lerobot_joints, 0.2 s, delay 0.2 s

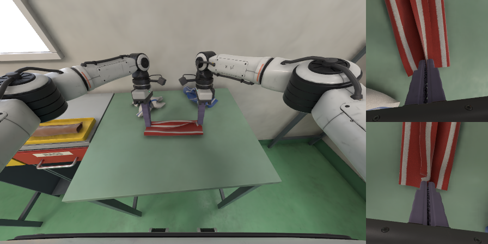R joints 93 7 -107 49 -69 90 -51, 541 -82 884, -22 0 -97, 97 2 -22, 2. L joints 88 16 -97 49 105 -100 -56, 527 162 882, -34 0 -94, -94 -1 34, 3. Torso joints 347. Base. Head 0 48. Camera 149 0 1314, 67 0 -74, 0 -100 0
{"right_j1.pos": 93.3, "right_j2.pos": 6.9, "right_j3.pos": -106.6, "right_j4.pos": 48.9, "right_j5.pos": -68.5, "right_j6.pos": 90.0, "right_j7.pos": -51.4, "right_grip.pos": 1, "left_j1.pos": 88.3, "left_j2.pos": 16.1, "left_j3.pos": -97.4, "left_j4.pos": 49.0, "left_j5.pos": 104.9, "left_j6.pos": -99.7, "left_j7.pos": -56.2, "left_grip.pos": 2, "t1.pos": 346.5, "forward.pos": 0.0, "left.pos": 0.0, "turn_left.pos": 0.0, "pan.pos": 0.0, "tilt.pos": 48.1}

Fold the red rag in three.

{"right_j1.pos": 93.2, "right_j2.pos": 5.8, "right_j3.pos": -106.4, "right_j4.pos": 46.3, "right_j5.pos": -68.5, "right_j6.pos": 90.9, "right_j7.pos": -52.7, "right_grip.pos": 15, "left_j1.pos": 88.5, "left_j2.pos": 14.8, "left_j3.pos": -97.2, "left_j4.pos": 46.3, "left_j5.pos": 104.8, "left_j6.pos": -100.4, "left_j7.pos": -57.5, "left_grip.pos": 15, "t1.pos": 346.5, "forward.pos": 0.0, "left.pos": 0.0, "turn_left.pos": 0.0, "pan.pos": 0.0, "tilt.pos": 48.1}
